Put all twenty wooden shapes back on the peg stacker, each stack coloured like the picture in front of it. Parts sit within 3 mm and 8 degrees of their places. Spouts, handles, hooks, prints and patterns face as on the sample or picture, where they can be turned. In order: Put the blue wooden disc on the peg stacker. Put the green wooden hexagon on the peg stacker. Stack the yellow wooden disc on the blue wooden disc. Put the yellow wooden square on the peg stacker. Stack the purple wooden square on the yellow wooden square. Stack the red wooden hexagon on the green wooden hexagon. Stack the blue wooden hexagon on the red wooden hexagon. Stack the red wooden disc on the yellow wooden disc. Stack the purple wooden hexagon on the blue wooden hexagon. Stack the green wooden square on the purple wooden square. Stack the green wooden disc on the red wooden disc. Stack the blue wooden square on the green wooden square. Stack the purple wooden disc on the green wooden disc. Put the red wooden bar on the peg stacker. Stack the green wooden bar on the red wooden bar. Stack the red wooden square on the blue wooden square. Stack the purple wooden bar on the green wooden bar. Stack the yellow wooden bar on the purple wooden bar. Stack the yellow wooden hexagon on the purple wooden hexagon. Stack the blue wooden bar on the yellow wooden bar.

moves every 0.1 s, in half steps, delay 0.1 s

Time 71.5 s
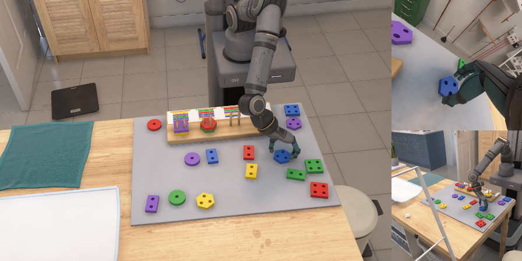C545 R559756482500600500595500470050t513507605i518569606m503570605e549661546

Rt500499500i500499500m500499500
Rt500504500i499495500m500497500
Rt500509499i499494499m500497499
Rt500511499m500497499
Rt501512499i500493499m500496499
Rt501513499i500492499m500495499
Rt501514498i500490499m500494499
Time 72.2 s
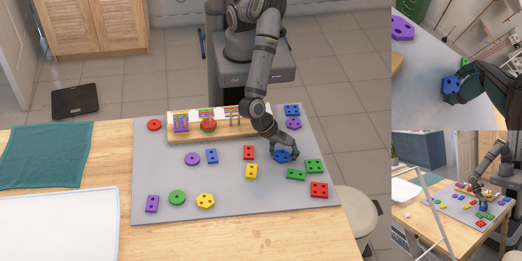C545 R559759482500600500595500470046t513509605i518567605m503567605e549663545

R498492501t501515498
R497480500
R487462507498502501500e502478516
R469448515e496464525
R445438530500504500500e485454533
R419436542500506500500e473450537
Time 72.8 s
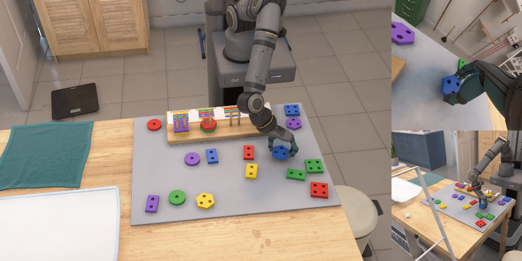C545 R557753483499600499595500470045t513509604i518567605m503567605e549659547

R402440552500506500500
R394444555500506500500
R391450557502506499500
R389456558502506499500
R387460559502506499500
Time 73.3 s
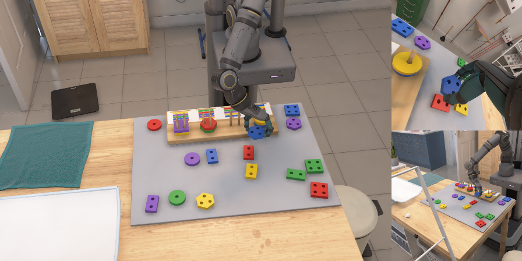C545 R537740494500600499594500465045t513509604i518567605m503567605e542648556

R386464558501506502500
R388470557501506502500e469488515
R394478555e472496506
R408488550502504499500
R423498541500504500500
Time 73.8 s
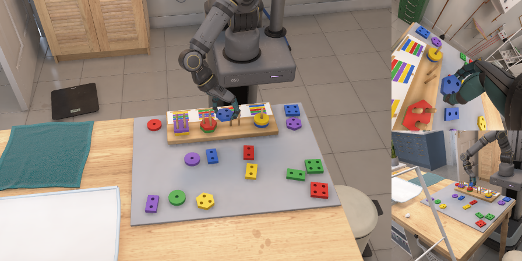C545 R512733507500600499592500461045t513509604i518567605m503567605e534644561

R446508527
R467514516501502502500
R483514507
hold
hold
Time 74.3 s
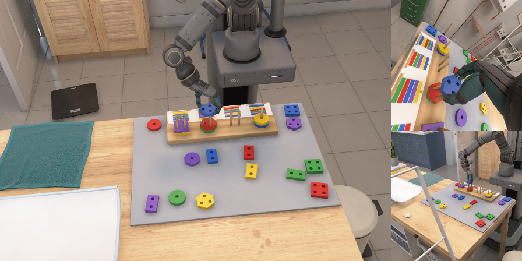C545 R500734513500600499591500459045t513509604i518567605m503567605e529646559

hold
R502502499t500514498
R502504499
R502512499
R500518497
R500524497
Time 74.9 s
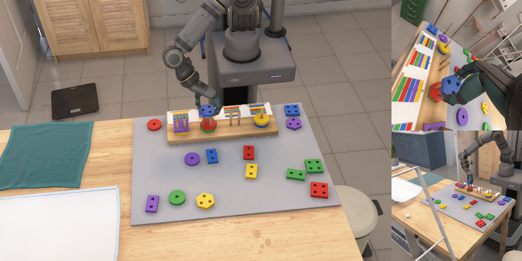C545 R500735513500600500591500459045t512509604i518567605m503567605e529646559

R500526500
R500532500
R500536500
R500538500
R500534500
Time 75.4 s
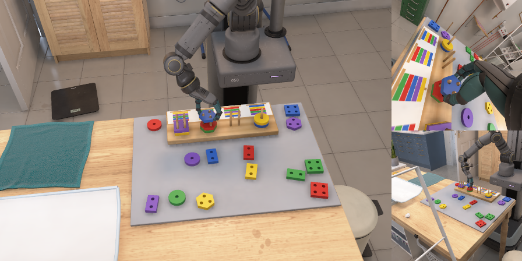C545 R500742513500600500591500459045t512509604i518567605m503567605e528649555

R500526500
R499516498
hold
hold
R500500500
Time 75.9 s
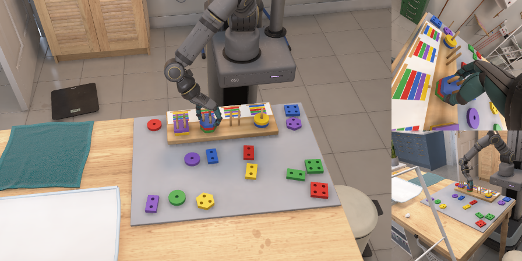C545 R500747513500600500591500459045t512509604i518567605m503567605e527651553

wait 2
Rt500507500i500495500m500497500
R500498500t500501500i500500501m500499500
Rt500499500i500501500m500501500
R500498500t500499500i500502500m500502500
R500490500t500498500i500502500m500503500
R500476500502500499500t500497500i500503500m500503500e508494504
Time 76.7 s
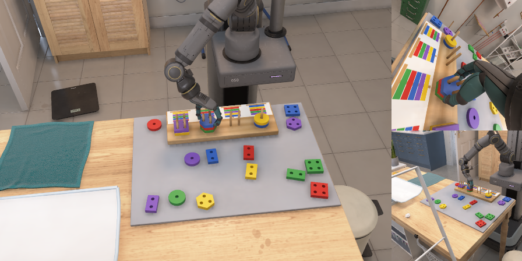C545 R500747513500600500591500459049t512507604i518569606m503569605e527651553

R497450500t500493500i500509500m500508500
R490426500502504499500t500493500i500510500m500509500
R460416507500512500500m500508500
R423422514500522500500
R394442520499528498500
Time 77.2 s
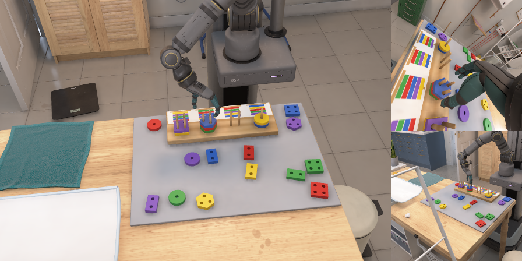C545 R496734514500600500589500455067t512500604i518579606m503579605e528647558

R378462522499530498500e452518488
R372486524500530500500e444534477
R372506524500530500500e434544471
R377534525500530500500
R388558522500530500500
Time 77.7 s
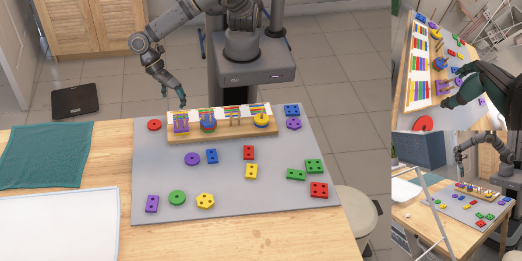C545 R469729520501600500577499436068t512499604i518580606m503580605e517651556

R411582517501528502500
R435594513501526502500
R460592507500524503500
R478580504498520501500
R491560501498514501500e489528488
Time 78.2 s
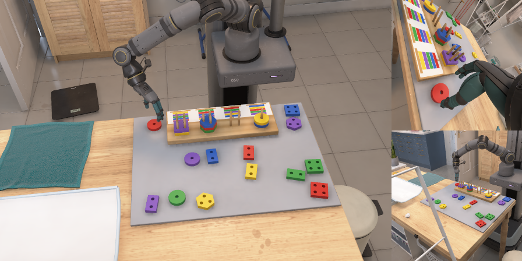C545 R453747523501600500562500422068t512499604i518580606m503580605e503663552

R498542501500510500500
R502522499
hold
hold
hold
